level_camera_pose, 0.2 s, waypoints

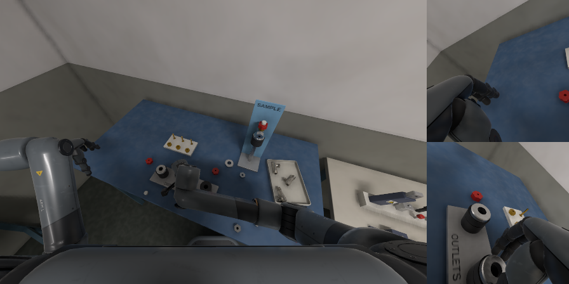R -151 625 284, -1 100 1, -49 -2 87, 43, tips 16 14 124, 26 73 125, 6 74 125, -14 43 56. L -472 473 287, 0 100 -1, 31 -1 -95, 96, tips 17 13 122, 29 -106 123, 6 -107 125, -18 -107 121. Base. Head 0 52. Camera 697, 0 79 62, 100 0 0
R462656321499600501451498587043t500500500i500500500m500500500r500500500 L382618322500600499531499405096t500500500i500500500m500500500r500500500 B500500500 E500500

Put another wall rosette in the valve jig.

R462654321499600501451498587047t500498500i500503500m500503500r500499500 L390618331500600499518499402096
